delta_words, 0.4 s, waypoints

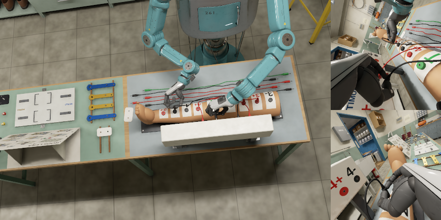R -170 1636 541, 6 41 -91, -100 -1 -7, 1, tips 18 35 106, 18 57 108, 6 44 64. L 28 1608 490, -14 91 -40, 98 18 5, 1, tips 18 -35 106, 18 -57 108, 6 -44 65. Base. Camera 1808, -12 94 31, 99 13 0

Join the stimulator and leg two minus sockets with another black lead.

R left 2 down 10 near 2 tipnear 1 tipleft 2 close 1t500503499i500497499m500500501 L left 5 down 2 near 9 tipnear 1 close 1t501497499i500502499m500500500
